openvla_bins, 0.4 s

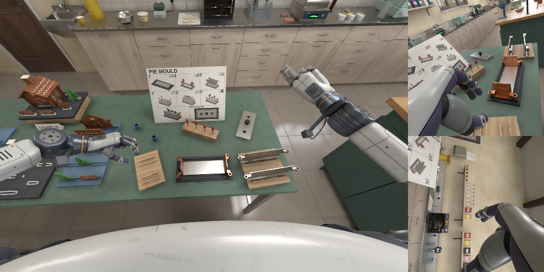R 338 -202 561, 23 -58 78, -84 -53 -14, 96, tips 15 -12 123, 23 106 124, 6 106 125, -10 40 67, -21 39 60. L -279 74 589, 45 60 66, -71 69 -13, 33, tips 15 -23 124, 24 -71 125, 6 -71 125, -10 -40 66, -21 -39 60. Base. Head -3 55. Camera 724, 0 -57 -82

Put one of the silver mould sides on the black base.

142 182 173 52 76 220 255 128 128 128 128 128 128 128 128 128 128 128 128 128 128 128 128 128 128 128 128 128 88 128 128 128 128 128 128 128 128 128 128 128 128 128 128 128 128 128 128 128 128
